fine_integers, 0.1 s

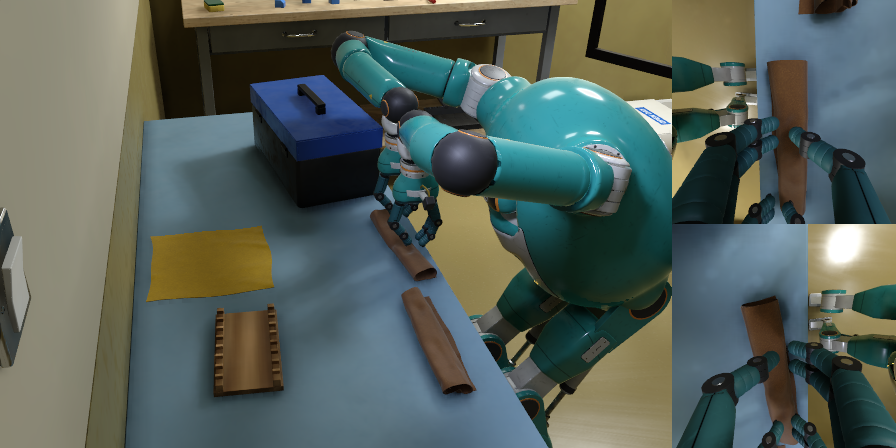R 344 -68 57, -4 1 -100, -100 1 4, 9, tips 0 -14 145, 12 13 147, -12 13 147. L 347 49 54, -3 0 -100, 100 -1 -3, 10, tips 0 14 146, 12 -13 147, -12 -13 147. Base. Camera 745 1181 788, -18 -84 -51, -98 21 0
34448,-6824,5651,21917,-22200,-449,922,0,-1368,14500,1152,1270,14673,-1152,1258,14668,34673,4865,5375,-22102,-21992,362,1033,0,1416,14584,1151,-1337,14685,-1152,-1317,14685,0,0,0

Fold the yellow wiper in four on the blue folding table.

35509,-6822,5885,22061,-22337,-148,927,0,-1399,14537,1152,1249,14672,-1151,1246,14672,35697,4870,5677,-22220,-22118,88,1003,0,1488,14556,1151,-1331,14715,-1152,-1360,14709,-6,21,0
